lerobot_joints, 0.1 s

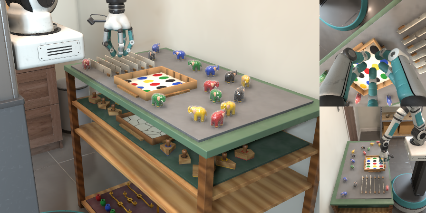R joints -22 16 133 0 31 22, 410 141 136, 0 0 -100, 100 0 0, 27, tips 0 -21 147, 21 -7 146, 12 17 147, -13 18 147, -21 -7 146. Torso joints 701. Base. Camera -309 -1164 522, 53 76 -38, 82 -57 0
{"j1.pos": -21.7, "j2.pos": 16.3, "j3.pos": 133.1, "j4.pos": 0.1, "j5.pos": 30.6, "j6.pos": 21.6, "grip.pos": 17, "thumb_x.pos": 0.0, "thumb_y.pos": -21.5, "thumb_z.pos": 146.6, "index_x.pos": 20.6, "index_y.pos": -6.9, "index_z.pos": 146.4, "middle_x.pos": 12.4, "middle_y.pos": 17.4, "middle_z.pos": 146.5, "ring_x.pos": -12.7, "ring_y.pos": 17.6, "ring_z.pos": 146.7, "little_x.pos": -20.5, "little_y.pos": -6.6, "little_z.pos": 146.4, "t1.pos": 701.4, "forward.pos": 0.0, "left.pos": 0.0, "turn_left.pos": 0.0}

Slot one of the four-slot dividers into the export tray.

{"j1.pos": -21.8, "j2.pos": 15.0, "j3.pos": 133.1, "j4.pos": 0.1, "j5.pos": 31.9, "j6.pos": 21.7, "grip.pos": 17, "thumb_x.pos": 0.0, "thumb_y.pos": -21.9, "thumb_z.pos": 147.1, "index_x.pos": 20.8, "index_y.pos": -7.1, "index_z.pos": 147.0, "middle_x.pos": 12.9, "middle_y.pos": 18.0, "middle_z.pos": 146.8, "ring_x.pos": -12.9, "ring_y.pos": 17.9, "ring_z.pos": 146.8, "little_x.pos": -20.7, "little_y.pos": -6.8, "little_z.pos": 147.0, "t1.pos": 678.2, "forward.pos": 0.0, "left.pos": 0.1, "turn_left.pos": 0.0}
